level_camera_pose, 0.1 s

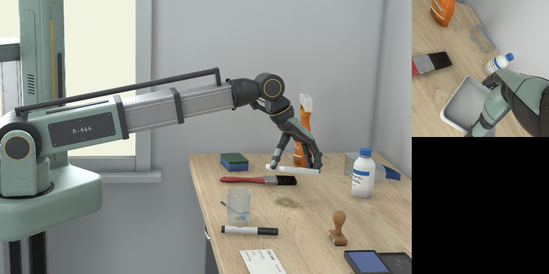R 250 557 1743, -7 96 -28, 90 18 39, 96, tips 15 -16 122, 21 107 123, 4 106 125, -12 106 121. Camera 655, 1 27 96, 100 -3 0
R563639686493596472590518539096t500500500i500500500m500500500r500500500

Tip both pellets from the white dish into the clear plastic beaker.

R565649689501600492592503539092t499523505i499486504m500495501r501495501
